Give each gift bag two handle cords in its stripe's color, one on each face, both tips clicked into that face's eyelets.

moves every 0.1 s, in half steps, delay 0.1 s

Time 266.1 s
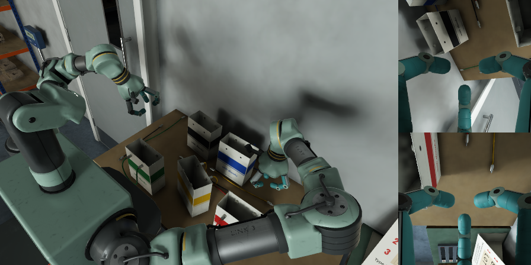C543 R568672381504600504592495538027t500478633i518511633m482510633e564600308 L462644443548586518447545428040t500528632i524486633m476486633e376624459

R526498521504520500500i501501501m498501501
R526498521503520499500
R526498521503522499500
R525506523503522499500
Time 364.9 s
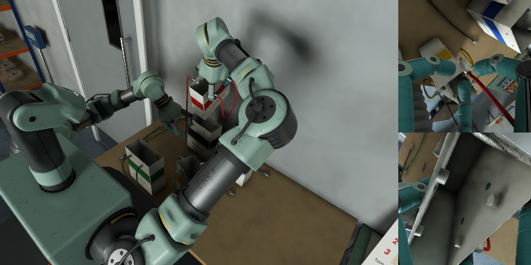C543 R520614434511588545576522439067t500451647i534519646m471521645e535572341 L496672438553585490572462559024t500521633i517490632m484490633e408662454

L509510495503498497500t500496500i496503500m504503500
Lt500496500i496503500m505503500
Lt500496500i496503500m505503500
Lt500496500i496502500m505503500
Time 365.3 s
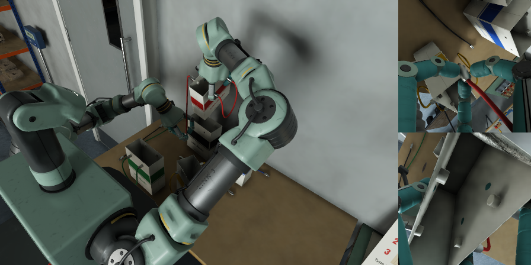C543 R520614434511588545576522439067t500451647i534519646m471521645e535572341 L498675437555583494569459559013t500516633i513493633m489494633e408664453

Lt500501500i498501500m501500499
Lt500494495i491505493m509505492
Lt500487490i483509485m517510484
Lt500482486i479512478m522513478
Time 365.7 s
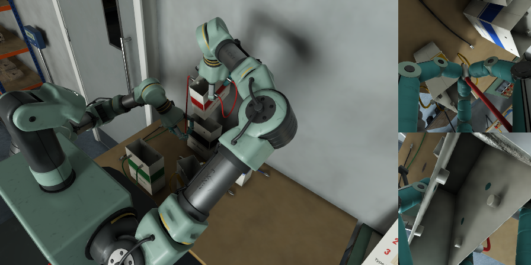C543 R520614434511588545576522439067t500451647i534519646m471521645e535572341 L498675437555583494569459559008t500515633i510494633m492495632e408664453

Lt500485490i483511484m517511484
hold
Li482511483
Lm517512484
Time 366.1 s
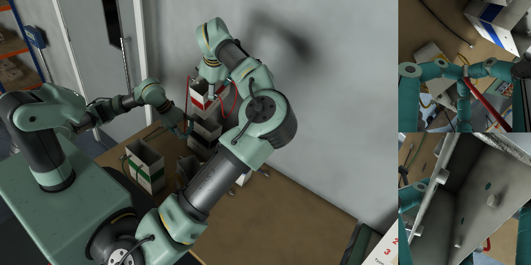C543 R520614434511588545576522439067t500451647i534519646m471521645e535572341 L498675437555583494569459559007t500514632i510494632m493495632e408664453

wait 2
L492490503503504497500
L483480515504512495500
L463460533507524488500e458492509
L448442548509536482500e439484512
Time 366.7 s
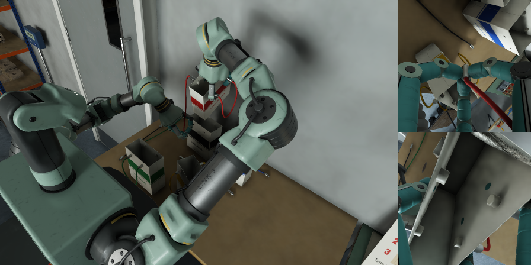C543 R520614434511588545576522439067t500451647i534519646m471521645e535572341 L497673439556583493571457556007t500514632i510494632m493495632e407664453

L437424561516548476500e425474515
L437412565520556471500t500484488i480512481m520512481e427464516
L450400560527562466500t500482487i478513479m521513478e445460514
L470394548532566459500
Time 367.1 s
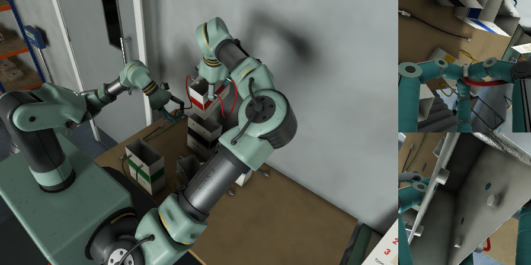C543 R519614434511588545576522439067t500451647i534519646m471521645e535572341 L487661449564575483576442530007t500514632i510494632m493495632e395660455

L493388534538568455500
L507386525544568451500
L516382519548566446500
L519382516549564442500
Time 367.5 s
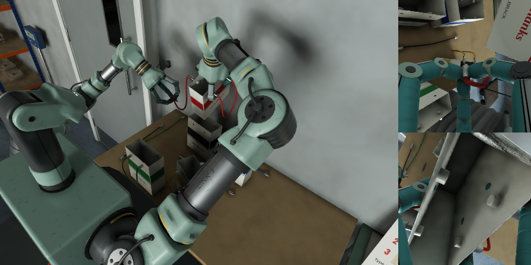C543 R519614434511588545576522439067t500451647i534519646m471521645e535572341 L485641456573562471561422486007t500513632i510494632m493494632e391652458

L523386513550558440500
L524390510549552442500e552466506
Rm502494500 L532400500548544446500e557468503
L541408489544538451500
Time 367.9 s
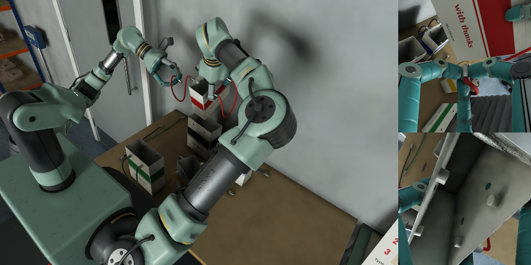C543 R519614435511588545576522439067t500451647i534519646m471521645e535572341 L489622458580545460520418447007t500513632i510494632m493494632e396645459

L553418476539530455500
L558424469538526459500
L558430467535520462500
L553436470531518465500
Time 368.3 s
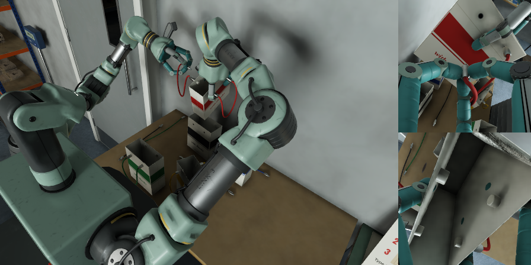C543 R520614434511588545576522439067t500451647i534519646m470521645e535572341 L498608455582534454488432428007t500513632i510494632m493494632e406640459

L542450476525514471500
L530462480519510480500
L516478487512506487500
L507486492
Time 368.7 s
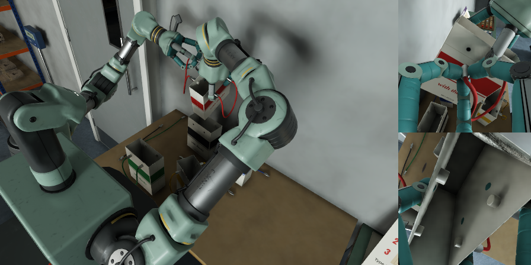C543 R520614434511588545576522439067t500451647i534519646m470521645e535572341 L505599451583528451472446421007t500513632i510494632m493494632e415636458

hold
L500496496
hold
hold
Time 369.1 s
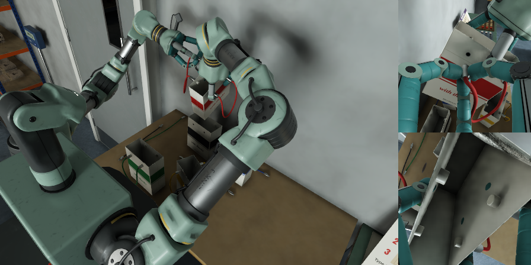C543 R519614434511588545576522439067t500451647i534519646m470521645e535572341 L506598451583527451470447420007t500513632i510494632m493494632e416635458

hold
hold
hold
hold
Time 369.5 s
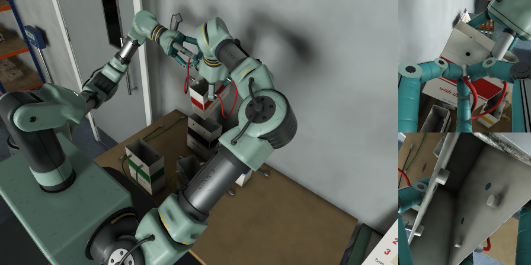C543 R520614434511588545576522439067t500451647i534519646m470521645e535572341 L506598451583527451470447420007t500513632i510494632m493494632e416635458

hold
hold
hold
hold
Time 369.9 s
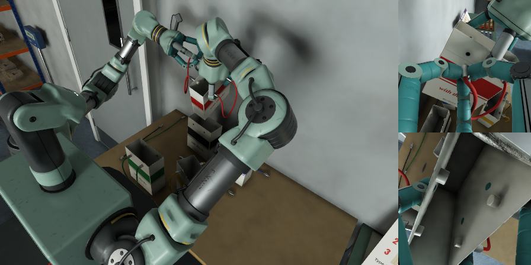C543 R520614434511588545576522439067t500451647i534519646m470521645e535572341 L506599451583527451470447420007t500513632i510494632m493494632e416635458

hold
hold
hold
hold
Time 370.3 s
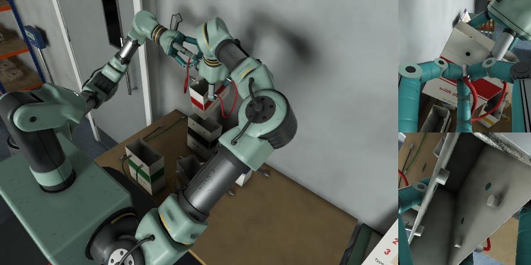C543 R520614434511588545576522439067t500451647i534519646m470521645e535572341 L506599451583527451470447420007t500513632i510494632m493494632e416635458

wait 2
L502498494500502500500
L506498491498504499500
L514500486496508499500
L520502482494512498500
L521502480494512498500
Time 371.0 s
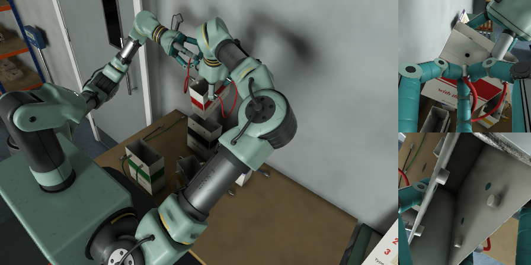C543 R519614434511588545576522439067t500451647i534519646m470521645e535572341 L507599450582526449469447421007t500513632i510494633m493495632e417635458

L518502481494512498500
L514500486497508497500
L511500489
L506500490
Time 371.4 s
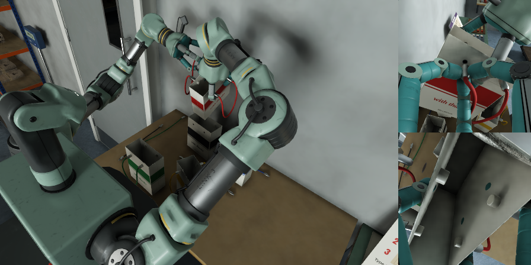C543 R520614434511588545576522439067t500451647i534519646m470521645e535572341 L510599448579523443463445426007t500513632i510494633m493495632e421635457

L507500488
hold
hold
L502498494
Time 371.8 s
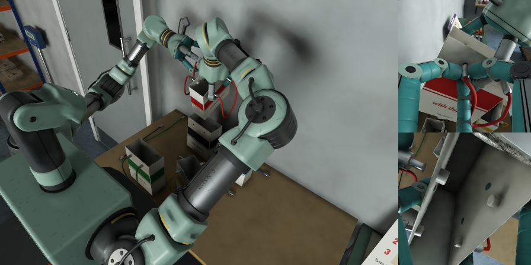C543 R519614434511588545576522439067t500451647i534519646m470521645e535572341 L512600447579523442462445426007t500513632i510494632m493495632e422636456

hold
hold
hold
hold
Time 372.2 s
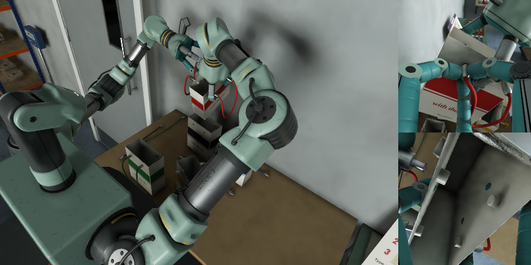C543 R520614434511588546576522439067t500451647i534519646m470521645e535572341 L512600447579523442462445426007t500513632i510494632m493495632e422636456

R500496496500498500500 L500498494
R500496496499496497500 L504498491
R501496496500494496500 L509500489
R503496499500490496500 L515500484
R503496499500488494500 L518502481
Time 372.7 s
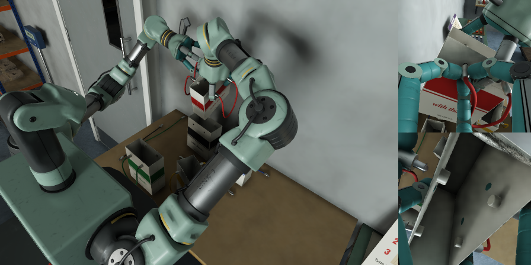C543 R520614434511588545577521440067t500451646i534520646m470521645e535572341 L512600446579523442462445426007t500513632i510494632m493494632e422636456

R503494499499486493500t500513498i497490499m503493499 L519504480
R503494499499486493500 L520506478
R502494501499486493500i498487498m505492498 L522506477
R497494501499490493500 L522506477
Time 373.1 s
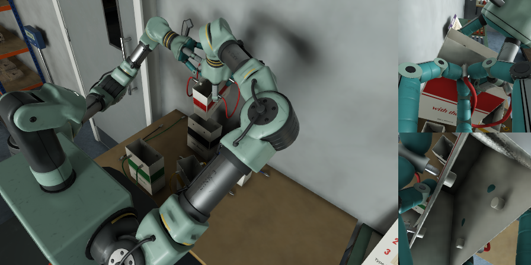C543 R521614434511588546581519445068t500453646i533524646m469523645e536572340 L515600445579522443462445426007t500513632i510493632m493494632e424637456

R497494501500492494500 L520504478
R493492501500494496500i498484498m507491498 L517504479
hold
Rt500508500i492489498m508489498 L512504481499502502500
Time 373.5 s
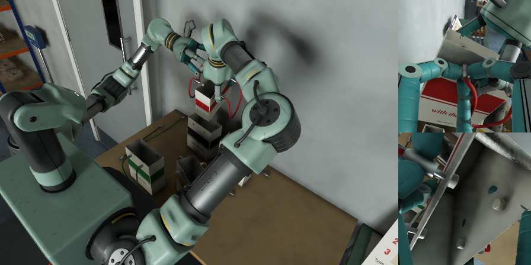C543 R523614434511588546583517448068t500455646i532525646m468525645e537573340 L517601444579522443462445426007t500513632i510493632m493494632e425637455

hold
hold
hold
hold
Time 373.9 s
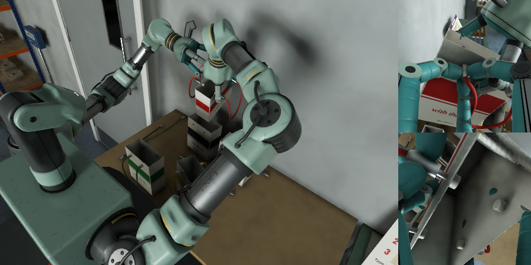C543 R523614434510588546584518448069t500456646i530528646m467526645e537573340 L517601443579522443462445426007t500513632i510493632m493494632e425637455

hold
L512504481
L513504479
L515504478
L515506478
L515506478
hold
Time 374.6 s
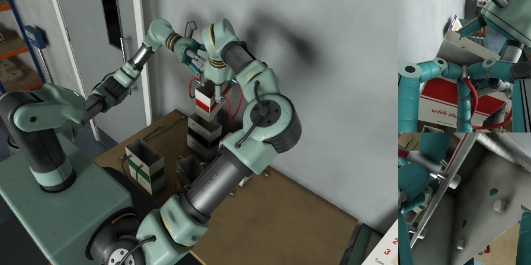C543 R523614434510588547583518448069t500456646i530529646m467526645e537573340 L518601443579522443462445426007t500513631i510493632m493495631e426637455

L509504482
L503502486e517502494
R486494503499500497500 L496498494
R487494501498502499500 L487496499
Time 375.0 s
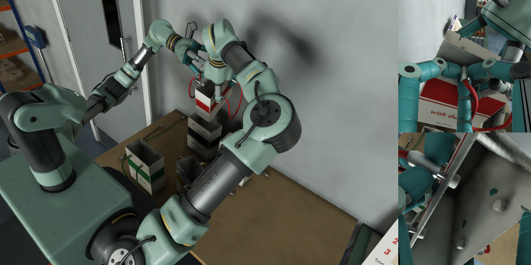C543 R523614434510588547584518448069t500456647i530528646m467526645e537573340 L518601443579522443462445426007t500513631i511493633m493495631e426638455

R487496499498504499500 L483496506
R490496498498504499500 L477494510
R494496498500504500500t500509498i493490498m508491498 L478492511
R497498497 L481492510t500484489i478513479m520512481
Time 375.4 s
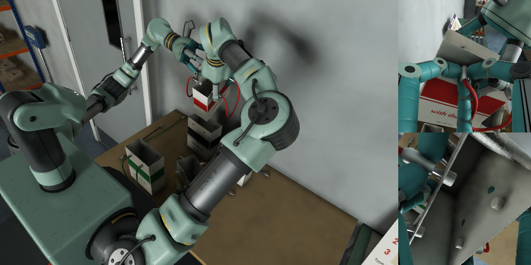C543 R521613435511588546582518446068t500453647i531524646m468523645e536572341 L515601444579523442462444426007t500513631i511493633m493495631e425638455

R500498496500502500500i493495498m505493499 Lt500487491i481512483m517511485
Lt500485489i479513480m519512482
L496494500t500483487i477514477m521513479
Li476514476m522513478
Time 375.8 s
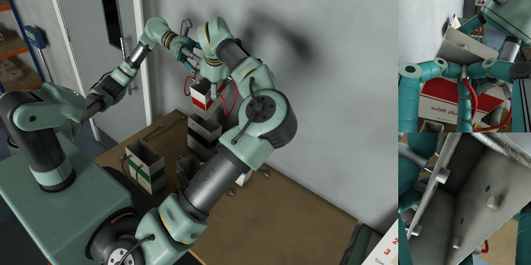C543 R520613435511588546582518445067t500450647i530521645m470521644e535572341 L513600445578523442462444426006t500513632i510493634m493496632e424637456

Ri494497499m503493499 Lt500482486m522513477
hold
Lt500485488i479513479m519512481
Lt500497495i493505490m505503492
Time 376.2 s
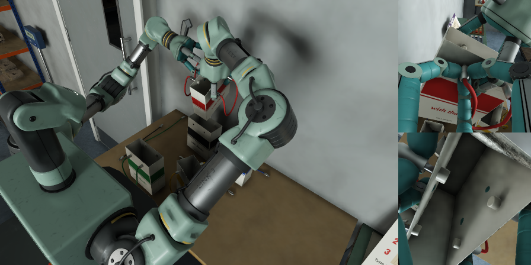C543 R520613435511588546582518445067t500450647i530522645m469520644e535572341 L513600445578523442462444426006t500512632i510493634m493495632e424637456

Lt500513501i511495498m486493500
Lt500519501i517491499m479488501
Lt500520502i520489501m477487502
Lt500510500i511493501m488493501
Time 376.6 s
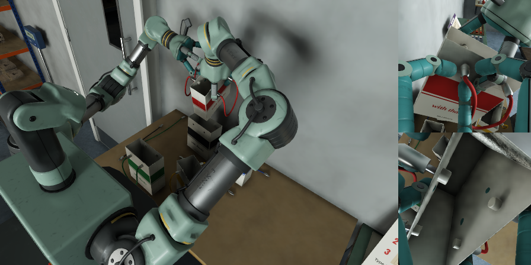C543 R521613435511588546582518445067t500451646i529523645m469521644e535572341 L513600446578523442462444426034t500527633i521488632m479488632e423637456

Ri496496500m504492499 Lt500502499
Lt500499500i500500501
Lt500499500m501500500
hold
Ri496496499m503491499
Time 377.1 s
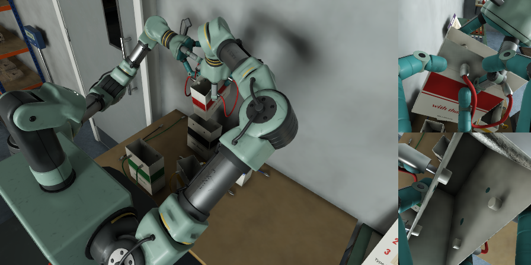C543 R521613435511588546581518445067t500451646i529523646m469521644e536572341 L513600446578523442462444426049t500532633i528484633m472484632e423637456

L497496497
L488494504
R502498494 L472490515
R509498489 L454492524504500500500
R516500481499502502500 L439496527510500502500
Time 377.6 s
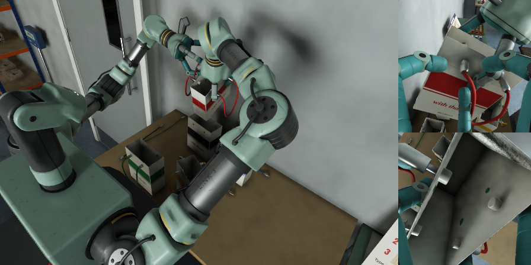C543 R521613435511588546581518445067t500451646i529523645m468520644e536572341 L510599448578523442462444426048t500532633i528484633m472484632e422636456

R528502464498510506500 L430510519522500504500
R536504443496520511500 L427532505540498507500
R541502419493534519500e529498445 L422558490561498514500
R540500400490550526500 L415582476579500519500
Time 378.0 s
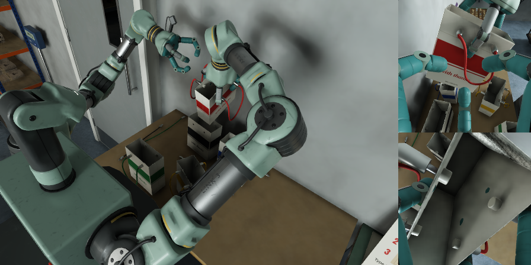C543 R526614429511589543577520439067t500451646i529523645m468520644e539572337 L499603451578533447464456418048t500532633i528484633m472484632e412634459

R535500387487562532500 L407594469590504523500
R531502381485570533500e519500458 L403602468595508527500e400482503
R529518380483572532500e528506429 L403604468596512530500t500500501i499500500m501501500
R529540380482574529500 L405606468594514534500t500495499i493504497m507505497
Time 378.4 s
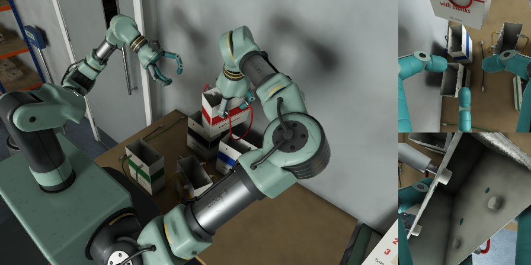C543 R532615410508594533545526415067t500451646i529523645m468520644e544571324 L483620448571565473465499406048t500532633i528484633m472484632e394632461

R531574379483574526500i497495499m503490499 L411600471587516535500t500497500i497502500m503502500
R529606380482574523500 L419590472578516536500t500496498i494504497m506503498
R531630379481576520500 L434574476563514532500t500487494i485509492m515508492
R531642381479576520500 L454552481544510524500t500499500i501499501m499499501
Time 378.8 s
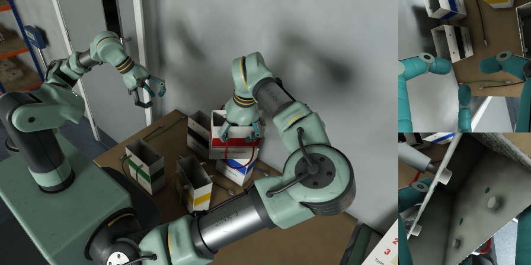C543 R537629389505598520500520402066t500450646i529522645m468520645e550575310 L467638444555583507454537419036t500528632i522487631m478487631e380627459

R530646383479576515500 L472530489526506515500t500503502i505497503
R526648388480574513500
R521646401481566510500e536576452 L494502498m496498502
R515646420484554507500e532576468
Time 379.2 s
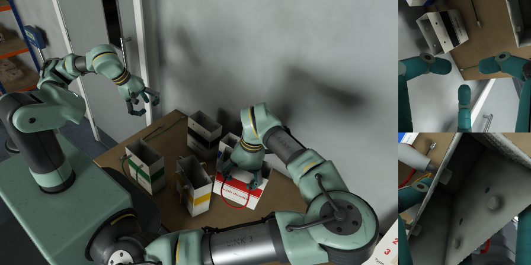C543 R542655369502600507456507411066t500450646i529522645m468520645e559589298 L462644443548586519447545428038t500528632i523487632m477486632e377624459

R510644444490536504500e527572487
R505642467495520502500
R502628486
R499608497
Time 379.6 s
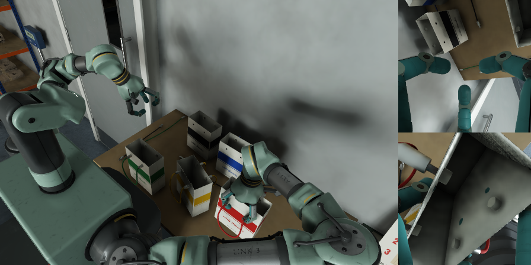C543 R544680359499600500438500422066t500450646i529522645m468520645e564602294 L462644443548586518447545428040t500528633i524486632m476486633e376624459

R498584499
R498560499501500498500
R498542499
R498530499
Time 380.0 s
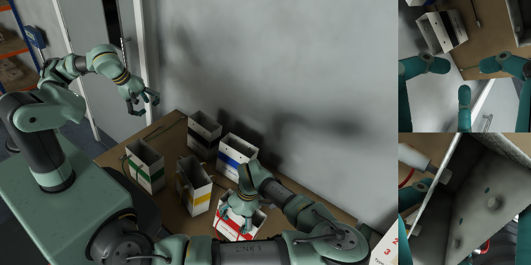C543 R544695359500600500437500422066t500450646i529522645m468520645e567611297 L462644443548586518447545428040t500528633i524486632m476486633e377624459

R498522499t500506500i499498500m502496500
R499512497t500499500i499500500m501500500
Rt500499500i501501501m499501502
Rt500498500i502501501m497501502
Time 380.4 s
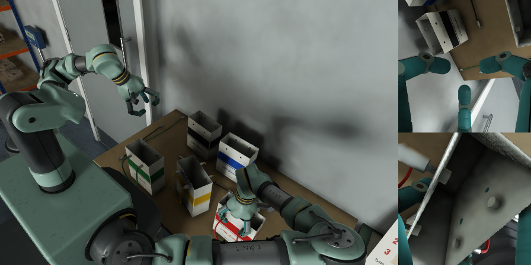C543 R544699359500600500437500422068t500449647i529523646m468521645e568614298 L462644443548586518447545428040t500528633i524486632m476486633e377624459

Rt500497500i503502501m497501502
Rt500493500i512505501m489505501
Rt500484500i525510500m478511500
Rt500478499i531513499m468516497
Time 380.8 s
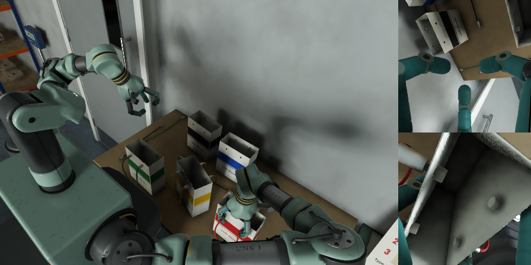C543 R544699359500600500437500422084t500443647i537526647m459525647e568614298 L462644443548586518447545428040t500528633i524486632m476486633e377624459

Rt500486500i522509499m480511499
R498498499t500495500m492505499
Rt500501500
Ri501500500m501499500
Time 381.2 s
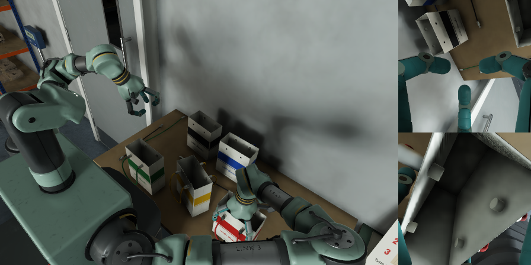C543 R544699359500600500437500422131t500426647i563537647m436537646e568614298 L462644443548586518447545428040t500528633i524486632m476486633e377624459

hold
hold
R498498499 L498498499
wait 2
R496482499 L491496501496494500500t500494500i496502500m504503500
